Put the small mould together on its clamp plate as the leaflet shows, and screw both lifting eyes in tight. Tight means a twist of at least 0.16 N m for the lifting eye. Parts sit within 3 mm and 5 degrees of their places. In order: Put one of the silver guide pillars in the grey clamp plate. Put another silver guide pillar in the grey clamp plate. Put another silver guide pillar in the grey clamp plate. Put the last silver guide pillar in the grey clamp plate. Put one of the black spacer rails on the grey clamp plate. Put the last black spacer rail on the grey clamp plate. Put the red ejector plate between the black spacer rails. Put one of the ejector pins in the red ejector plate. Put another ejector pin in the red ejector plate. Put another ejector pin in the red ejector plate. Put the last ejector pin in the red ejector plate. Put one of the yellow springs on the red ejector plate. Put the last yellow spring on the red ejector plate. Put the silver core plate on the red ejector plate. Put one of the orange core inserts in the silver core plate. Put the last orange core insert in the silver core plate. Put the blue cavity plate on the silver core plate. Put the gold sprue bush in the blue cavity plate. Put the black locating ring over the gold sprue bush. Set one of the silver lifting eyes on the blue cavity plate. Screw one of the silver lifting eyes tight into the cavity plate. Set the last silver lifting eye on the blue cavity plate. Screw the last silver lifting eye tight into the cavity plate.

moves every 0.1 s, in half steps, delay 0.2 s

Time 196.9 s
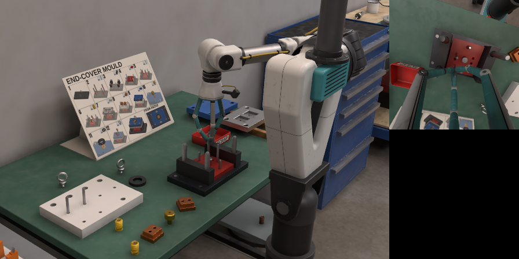C525 R517693652500600500421500439003t500494700i508505699m493504700e607612661

hold
hold
R512502489
R523504483
R523504483
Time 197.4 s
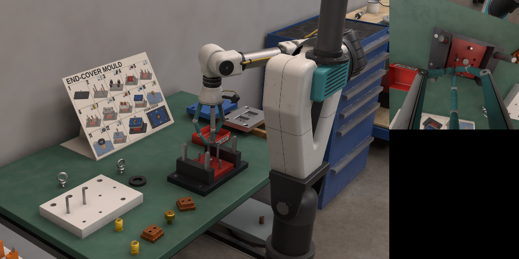C525 R517694652500600500421500439003t500494700i508505699m493504700e608612660

hold
hold
hold
hold
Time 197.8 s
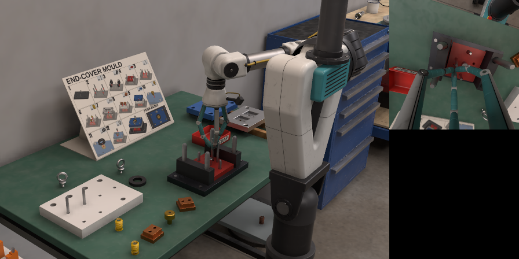C525 R520695650500600500421500439003t500494700i508505699m493504700e610612660

R500502498e502492502
R500506498
R500508498
R501510496
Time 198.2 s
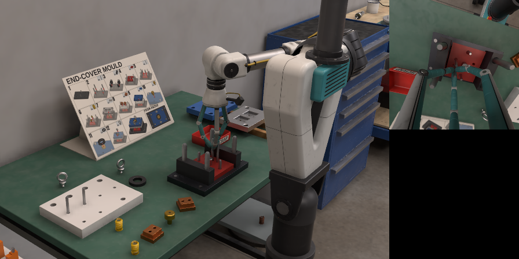C525 R520695650500600500421500439003t500494700i508505699m493504700e610611660

R501510496
R501510496
R500510498
R499510496
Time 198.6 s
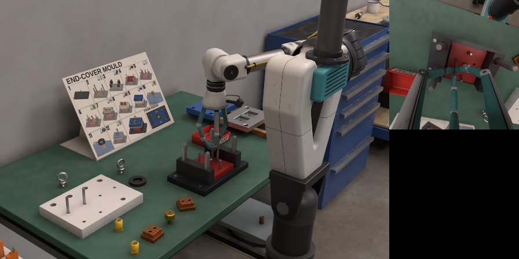C525 R520697650500600500421500439003t500494700i508505699m493504700e610612660

hold
hold
R502498498
Ri489495496m512494495
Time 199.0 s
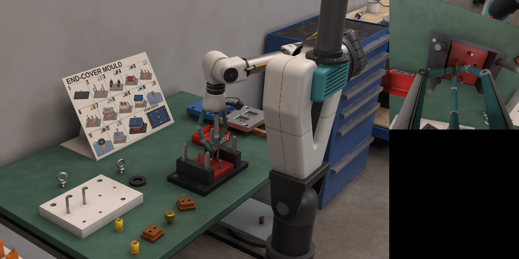C525 R520699650500600500421500439003t500494700i508505699m493504700e610612660

hold
R499498496
hold
hold
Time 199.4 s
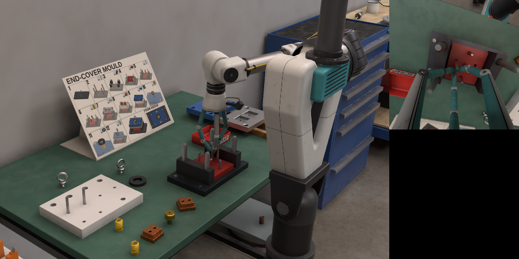C525 R520699650500600500421500439003t500494700i508505699m493504700e610612660

Rt500505498i493497497m508496497
Rt500501499i498499499m502499499
Rt500499500i501500500m499500500
Rt500499500i501501500m499501500
Rt500498500i502501500m499501500
Rt500498500i502501500m498501500
